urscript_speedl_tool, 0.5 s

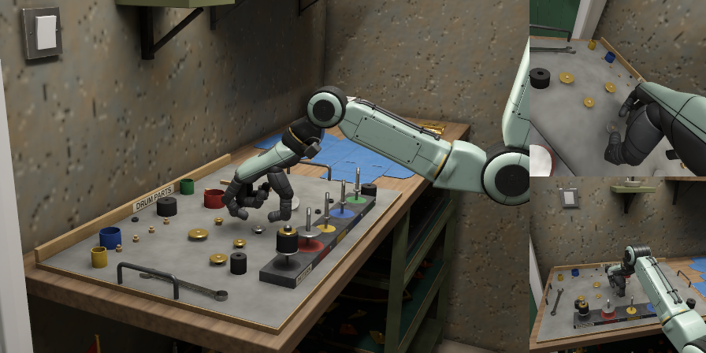R -6 479 1181, 0 100 0, -98 0 20, 22, tips 22 28 129, 23 84 130, 8 52 90, -14 49 80. Base. Camera 514, 0 31 95, 100 -1 0

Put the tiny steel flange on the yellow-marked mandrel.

speedl(in_tool([-0.001, -0.001, 0.037, 0.00, 0.00, 0.00]), a=5)
rq_move(207)
set_thumb([0.000, 0.000, 0.000])
set_index([0.000, 0.000, 0.000])
set_middle([0.000, 0.000, 0.000])
set_ring([0.000, 0.000, 0.000])
set_base([0.000, 0.000, 0.000])
